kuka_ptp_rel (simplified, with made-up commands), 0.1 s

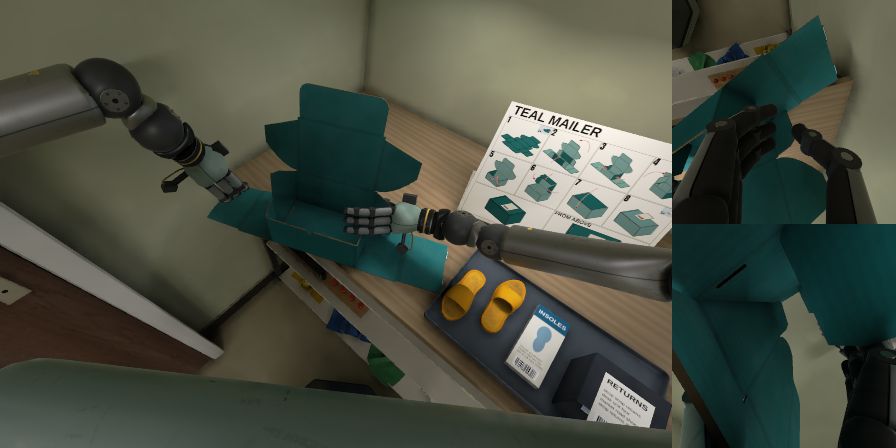R joints 64 45 -106 91 14 23 0, 578 -12 920, 30 94 -19, -83 35 43, 126, tips 0 -81 142, 23 82 142, 0 77 145, -23 77 145. L joints 95 64 -97 111 -66 -9 -9, 571 302 983, 36 -14 -92, 77 61 20, 17, tips 0 18 145, 23 -17 147, 0 -16 147, -23 -16 147. Torso joints 764. Base. Head 6 54. Camera 128 7 1481, 58 6 -82, 10 -99 0

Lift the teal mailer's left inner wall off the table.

R: PTP_REL {A1 -0.03, A2 0.00, A3 0.01, A4 -0.07, A5 0.02, A6 0.08, A7 0.02}
L: PTP_REL {A1 -2.94, A2 3.70, A3 -0.33, A4 1.62, A5 6.27, A6 -2.18, A7 -0.27}
